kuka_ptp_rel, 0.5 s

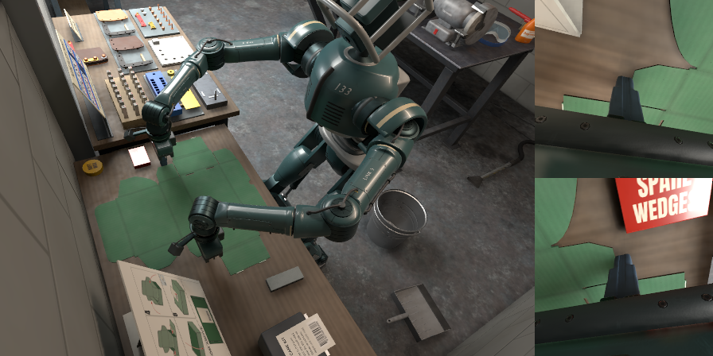R joints 82 25 -92 64 -96 83 -140, 576 -168 792, 0 -2 -100, 0 -100 2, 0. L joints 83 29 -95 65 -92 81 -143, 576 202 792, -1 1 -100, 0 -100 -1, 0. Torso joints 311. Base. Camera 727 595 1647, -39 -51 -77, -87 48 13

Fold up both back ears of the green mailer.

R: PTP_REL {A1 0.06, A2 1.47, A3 0.16, A4 0.78, A5 0.02, A6 0.08, A7 -0.71}
L: PTP_REL {A1 0.06, A2 1.31, A3 0.25, A4 0.41, A5 -0.05, A6 0.19, A7 -0.91}
